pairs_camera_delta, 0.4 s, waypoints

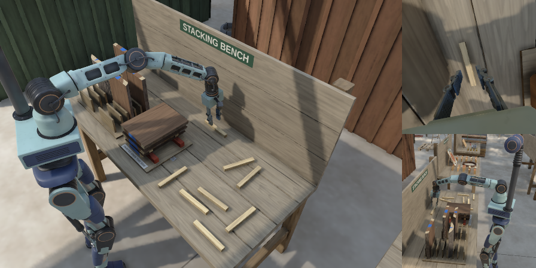R 70 -79 1639, 9 66 75, -75 54 -38, 42. Base. Camera 1144, 1 -72 -69

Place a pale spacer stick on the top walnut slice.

position x=+6 y=+35 z=+40 rotation rx=+0.0 ry=+0.4 rz=+0.3
